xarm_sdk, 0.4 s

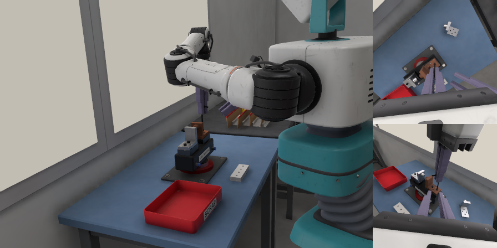R 487 -87 1049, 42 71 -57, 86 -51 0, 24. L 533 -22 1059, 1 0 -100, -6 -100 0, 4. Base. Camera -344 812 1355, 73 -63 -27, -66 -75 -6
right.set_servo_cartesian([487.1, -87.1, 1049.1, -179.9, -55.0, 59.3])
right.set_gripper_position(163)
left.set_servo_cartesian([533.1, -22.4, 1058.6, 179.7, -0.4, -3.6])
left.set_gripper_position(28)
base.move(0.0, 0.0, 0.0)

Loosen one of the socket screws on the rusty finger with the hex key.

right.set_servo_cartesian([487.4, -87.1, 1049.1, -179.9, -55.0, 59.3])
left.set_servo_cartesian([535.3, -25.8, 1057.7, 179.7, -0.3, 51.4])
left.set_gripper_position(3)
base.move(-0.1, 0.0, 0.0)
